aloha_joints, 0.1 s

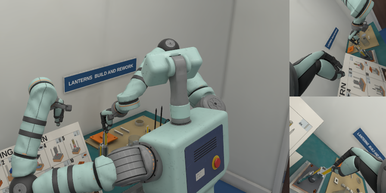R joints 133 45 -102 130 -137 94 -82, 430 -38 199, 11 0 -99, 98 -17 10, 0, tips 13 33 104, 14 43 105, 5 38 54. L joints 60 52 8 122 139 -132 59, 426 200 324, 10 -14 -99, -58 80 -17, 9, tips 13 -29 105, 18 -50 105, 4 -50 106. Torso joints 201. Base. Camera -573 1013 957, 57 -73 -39, -78 -63 5
[1.055, 0.906, 0.146, 2.137, 2.424, -2.305, 1.034, 0.11, 0.013, -0.029, 0.105, 0.018, -0.050, 0.105, 0.004, -0.050, 0.106, 2.322, 0.788, -1.785, 2.265, -2.388, 1.634, -1.433, 0.00, 0.013, 0.033, 0.104, 0.014, 0.043, 0.105, 0.005, 0.038, 0.054, 0.201, 0.000, 0.000, 0.000]

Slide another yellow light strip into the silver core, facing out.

[1.055, 0.906, 0.146, 2.137, 2.424, -2.305, 1.034, 0.10, 0.013, -0.029, 0.105, 0.018, -0.050, 0.105, 0.004, -0.050, 0.106, 2.314, 0.779, -1.794, 2.273, -2.410, 1.637, -1.414, 0.00, 0.014, 0.039, 0.102, 0.015, 0.037, 0.103, 0.005, 0.038, 0.054, 0.201, 0.000, 0.000, 0.000]
